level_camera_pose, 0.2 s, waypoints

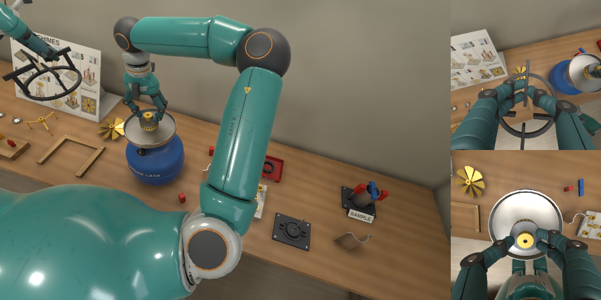R -176 490 496, 0 100 0, 100 0 -10, 34, tips 0 -27 146, 12 24 147, -12 24 147. L -427 374 573, 26 89 39, 82 1 -57, 0, tips 0 8 145, 12 -7 146, -12 -7 146. Camera 1502, 9 79 61, 99 -11 0
R456623374500600500600500490034t500500500i500500500m500500500 L393593393526589539582501443000t500500500i500500500m500500500

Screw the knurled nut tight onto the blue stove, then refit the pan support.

R456622374500600500600500510035t500501500i500502500m500502500 L393593393526589538582501443000t500467477i500528483m500531479
